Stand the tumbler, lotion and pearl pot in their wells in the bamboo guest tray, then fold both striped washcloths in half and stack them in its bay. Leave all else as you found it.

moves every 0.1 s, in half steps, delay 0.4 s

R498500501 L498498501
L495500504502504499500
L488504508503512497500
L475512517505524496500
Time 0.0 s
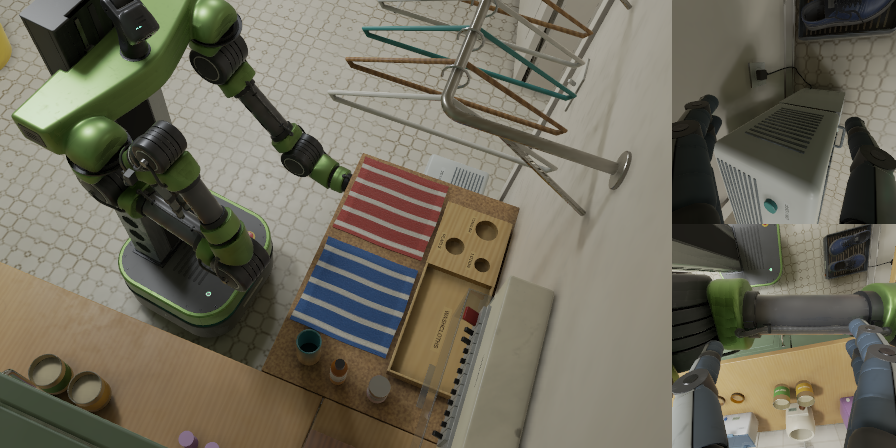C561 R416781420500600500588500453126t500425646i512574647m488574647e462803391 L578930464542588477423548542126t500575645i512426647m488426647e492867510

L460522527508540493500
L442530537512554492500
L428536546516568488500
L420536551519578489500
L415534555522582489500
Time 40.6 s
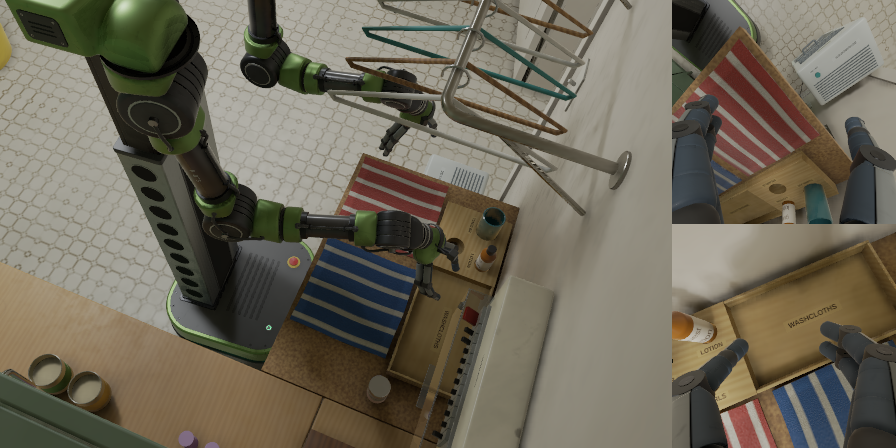C561 R578821388542582462433500426075t500453645i512546647m488545647e458774406 L565818489498600499592502540126t500575645i512426647m488426647e470776515

R420504379498546501500
R420506379498546501500
R421506381500542500500
R421510386499534498500
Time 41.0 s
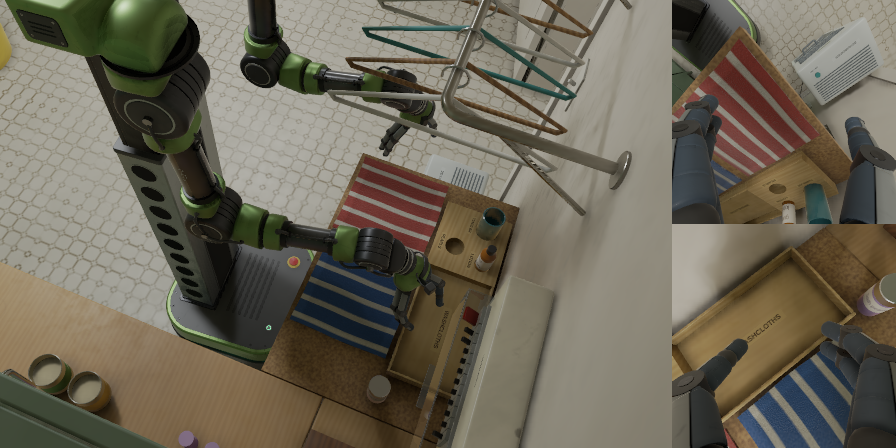C561 R565821368531582452416500446076t500453645i512546647m488546647e449776406 L565818489498600499592502540126t500575645i512426647m488426647e470776515

R427512399497524500500
R441510422497514500500
R460508447
R478504471
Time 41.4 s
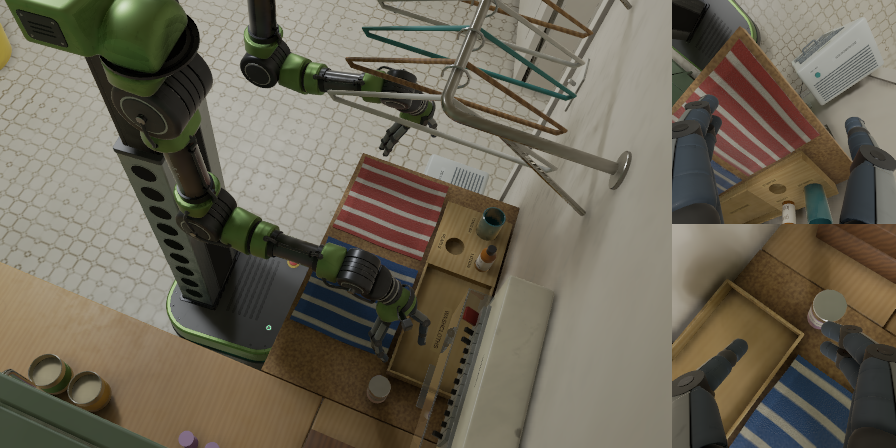C561 R553822350519582447406500466076t500453645i512546647m488546647e446776406 L565818489498600499592502540126t500575645i512426647m488426647e470776515

hold
hold
hold
R497510497500502500500t500503500i500498500m500498500
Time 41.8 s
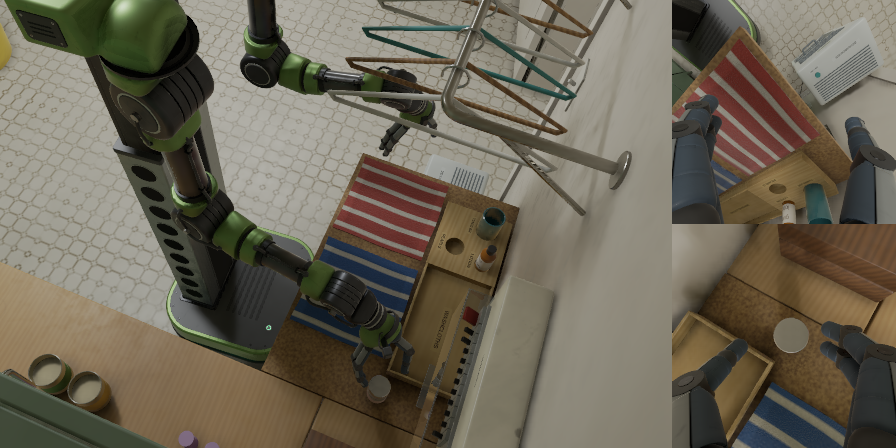C561 R543824335514582444403500477076t500453645i512546647m488546647e444776407 L565818489498600499592502540126t500575645i512426647m488426647e470776515

R493526492t500505500i500495500m500496500
R492550488t500505500
R494564487t500508500i500492500m500492500
R497560490t500512500i500488500m500488500
R498544494t500512500i500488500m500488500
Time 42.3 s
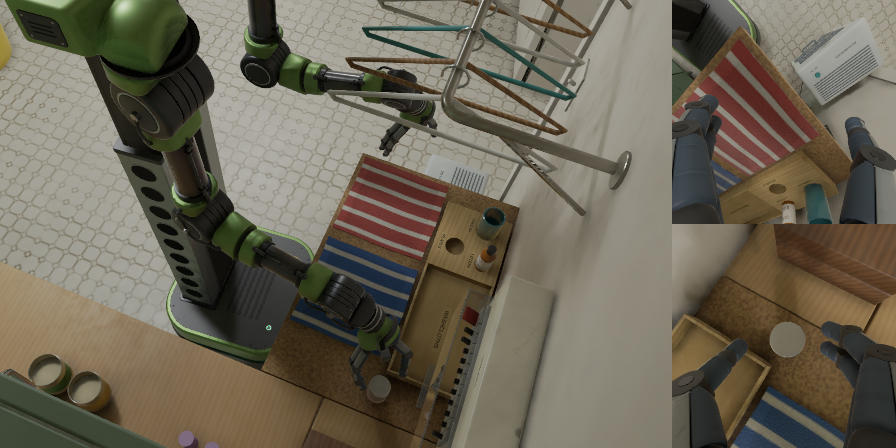C561 R542825334513582444403500477076t500453645i512546647m488546647e444776407 L565818489498600499592502540126t500575645i512426647m488426647e470776515

R499524498t500511500i500488500m500488500
Rt500503499i500498499m500497499
Rt500504499i500498499m500497499
Rt500508497i500495498m500495498
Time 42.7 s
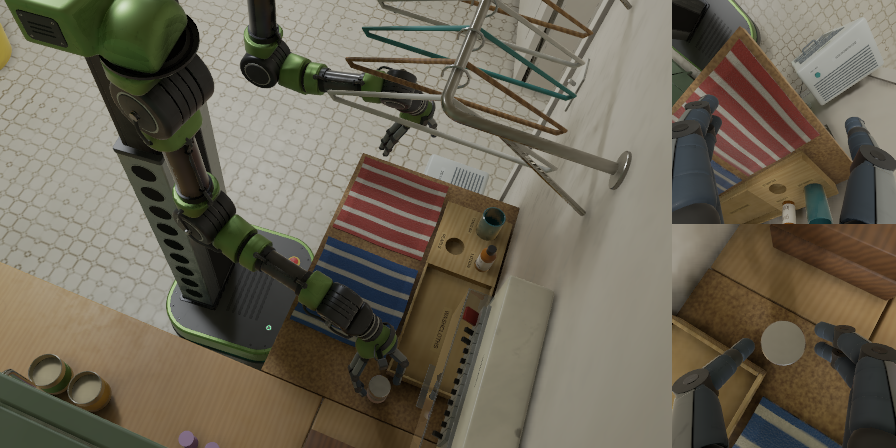C561 R541832332513582444403500478063t500460645i512540647m488540647e445776406 L565818489498600499592502540126t500575645i512426647m488426647e470776515

Rt500509498m500494499
Rt500511498i500492499m500491499
R498492501
R500482503t500509498m500491498
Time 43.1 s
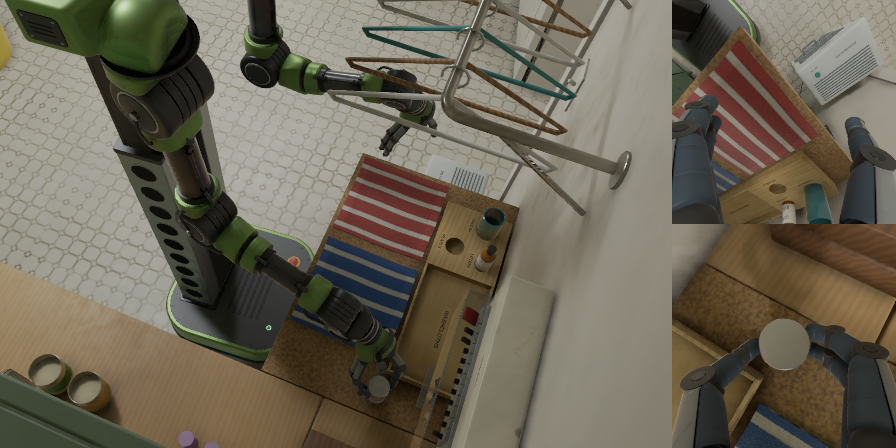C561 R541837332513582444403500478044t500469645i512530646m488531647e446776405 L565818489498600499592502540126t500575645i512426647m488426647e470776515

R502462509500498500500
R510440518500494500500i500492498
R521424537500486500500
R532420559500480500500
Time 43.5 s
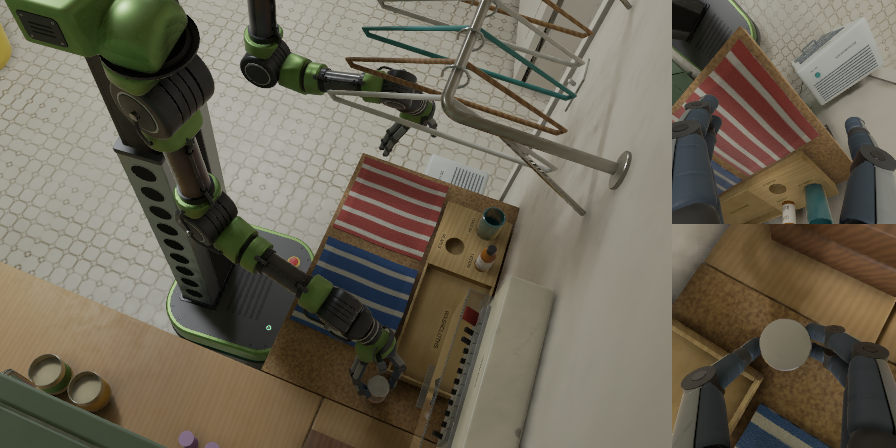C561 R541837332513582444403500478042t500471645i512529646m488530647e446776405 L565818489498600499592502540126t500575645i512426647m488426647e470776515

R545432583500474500500
R554450599500470500500
R561470611500468500500
R564484617500468500500
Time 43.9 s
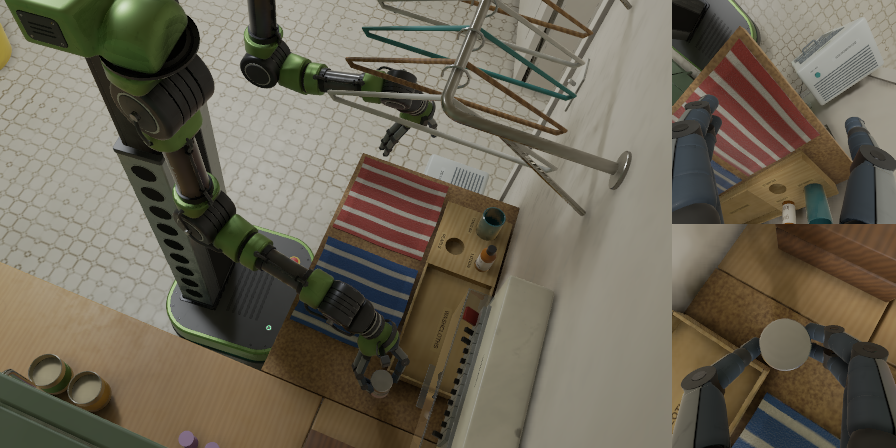C561 R543829334514582445403500475042t500471645i512529646m488530646e445776406 L565818489498600499592502540126t500575645i512426647m488426647e470776515

R563492620501468502500
R563496620501468502500
R563500620501468502500
R563502620500468500500
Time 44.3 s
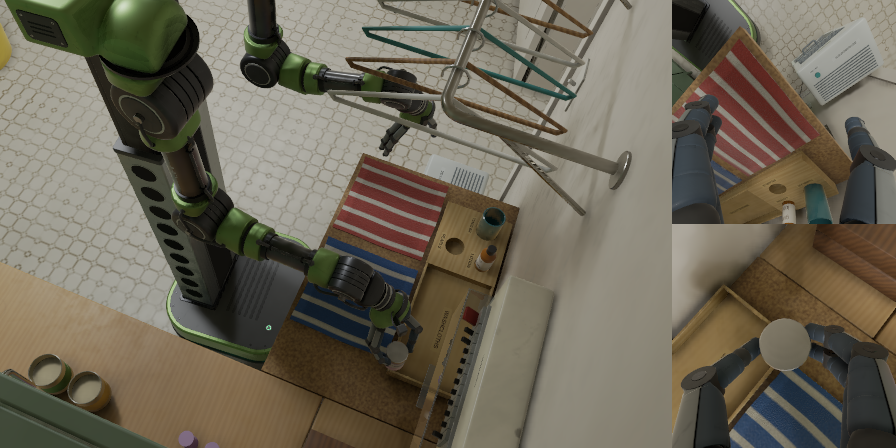C561 R550820347521582447408500462042t500471645i512529646m488530646e444776407 L565818489498600499592502540126t500575645i512426647m488426647e470776515

R563502620502470499500
R563502620502470499500
R563502620503470500500
R563504620501468502500
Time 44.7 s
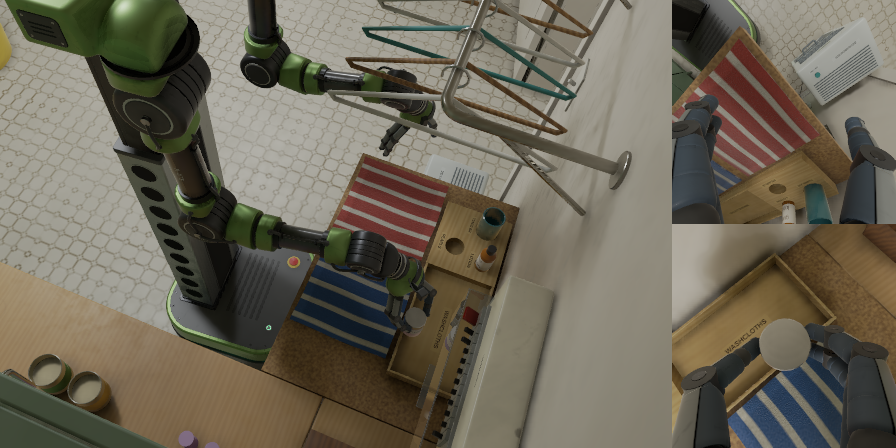C561 R563819369531582452417498444042t500471645i512529646m488530646e447776406 L565818489498600499592502540126t500575645i512426647m488426647e470776515

R563504620501468502500
R563506620500470500500
R563510620502474499500
R561514617502478499500
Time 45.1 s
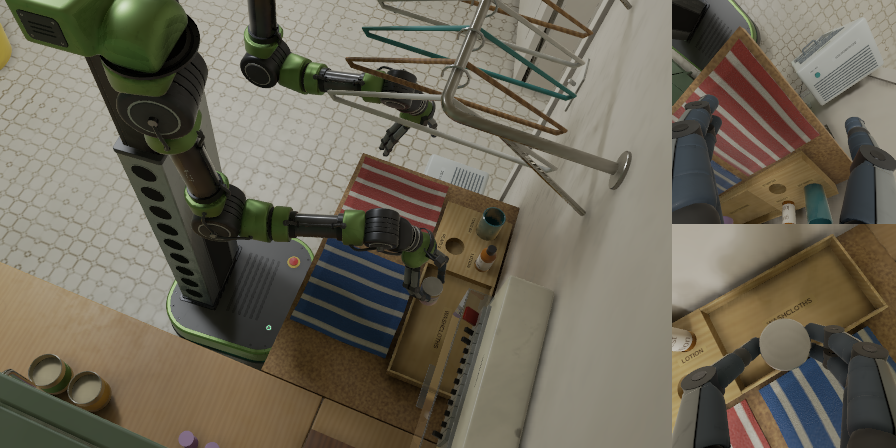C561 R573820388538582458428499431042t500471645i512529646m488530646e453775407 L565818489498600499592502540126t500575645i512426647m488426647e470776515

R553520605503484500500
R545524586503488500500
R528522557
R515518532
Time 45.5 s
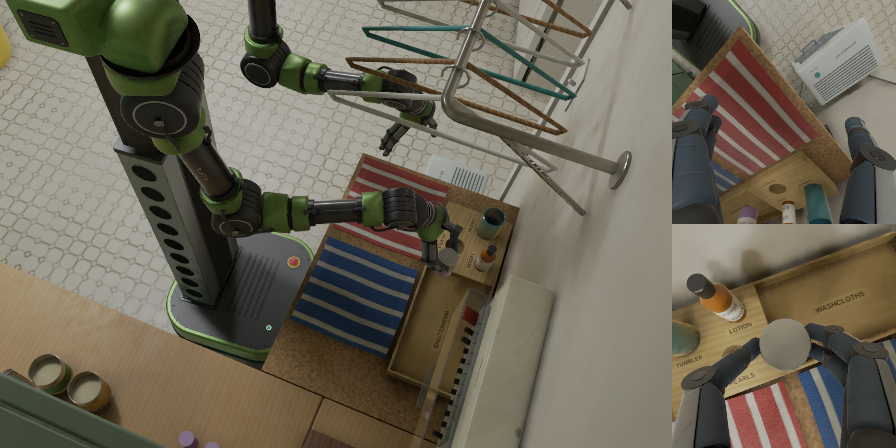C561 R583821405544582464439498421042t500471645i512529646m488530646e463774409 L565818490498600499592502540126t500575645i512426647m488426647e470776515

hold
R501504504500500500500
hold
hold
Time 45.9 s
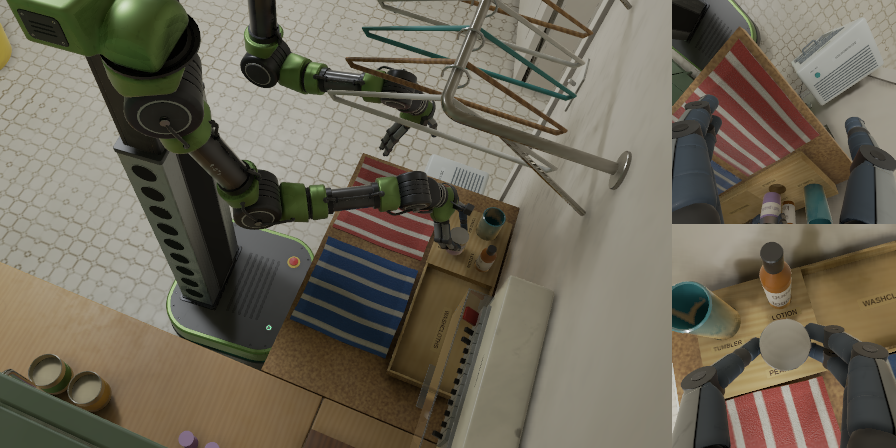C561 R592825422547583469446498416042t500471645i512529646m488530646e472771412 L565818490498600499592502540126t500575645i512426647m488426647e470776515

R497498500
hold
hold
hold
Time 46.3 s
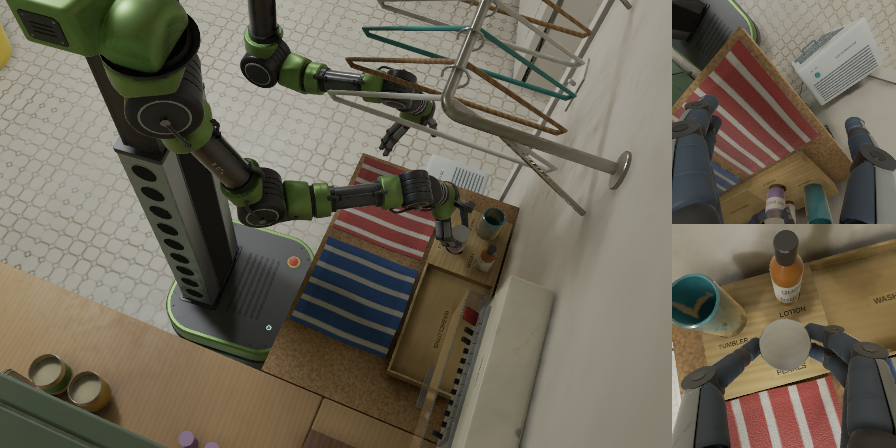C561 R594827425547583469447499415042t500471645i512529646m488530646e474770413 L565818490498600499592502540126t500575645i512426647m488426647e470776515

R496496498
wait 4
R500502500499500498500
R503506500
R503510500
R500510500
R497514500
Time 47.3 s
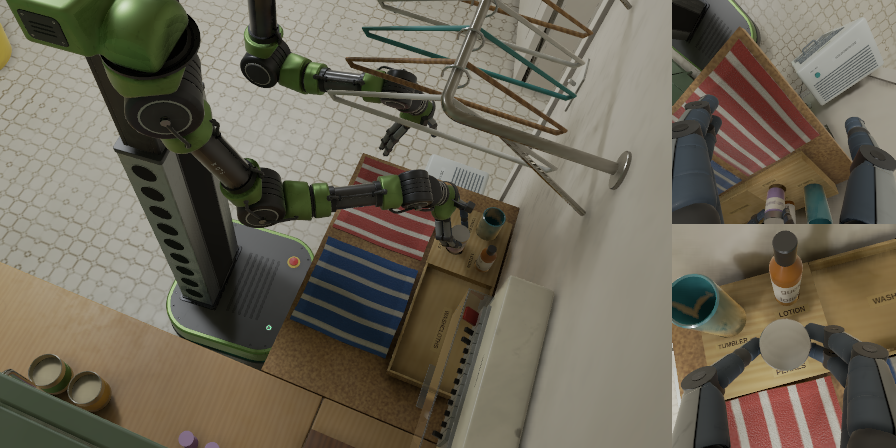C561 R594827425547583469447499415042t500471645i512529646m488530646e473770413 L565818490498600499592502540126t500575645i512426647m488426647e470776515

R497514500
R497514500
R497512500
R497512500
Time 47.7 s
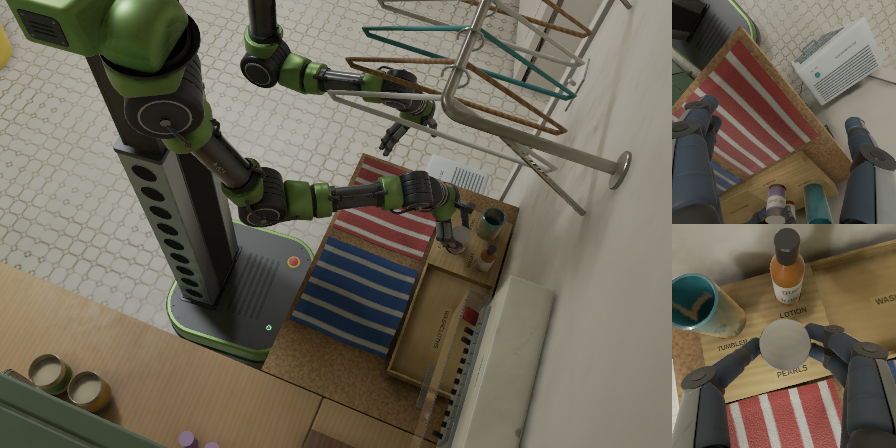C561 R594828425547583469447498415042t500471645i512529646m488530646e474770413 L565818490498600499592502540126t500575645i512426647m488426647e470776515

R497512500
R499512498
R497514500
R497514500
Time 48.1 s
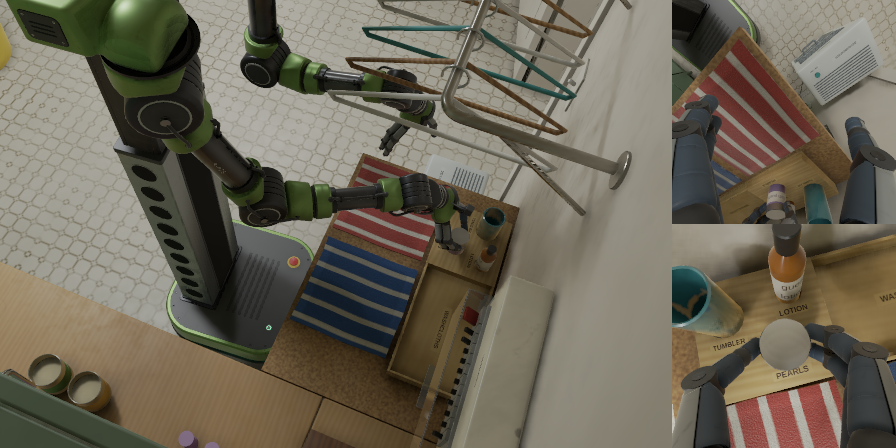C561 R594831425547583469447498415042t500471645i512529646m488530646e474770413 L565818490498600499592502540126t500575645i512426647m488426647e470776515

hold
hold
hold
Rt500508499i500493499m500493499
